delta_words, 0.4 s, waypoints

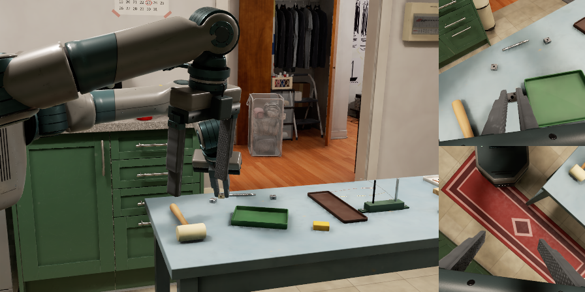R -33 275 848, -9 99 8, 66 0 75, 109. L 13 493 1410, 10 82 57, 98 0 -18, 18. Camera 571, 0 24 97, 100 -1 0

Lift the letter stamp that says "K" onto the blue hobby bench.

R right 3 down 20 away 39 tipaway 7 cw 14 tipleft 5 close 13 L right 20 up 1 near 112 cw 12 close 18
